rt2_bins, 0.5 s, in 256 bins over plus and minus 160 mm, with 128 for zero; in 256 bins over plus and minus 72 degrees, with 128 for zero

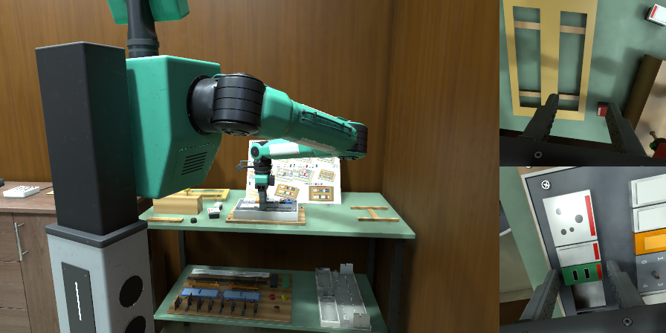R 547 -76 62, -1 -1 -100, 94 34 -1, 56. L 633 304 158, 0 0 -100, -94 -34 0, 56. Base. Camera -578 -622 459, 86 46 -20, 47 -88 -2

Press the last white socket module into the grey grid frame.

0 132 98 158 128 128 128 125 123 88 118 128 128 164 125 128 128 128
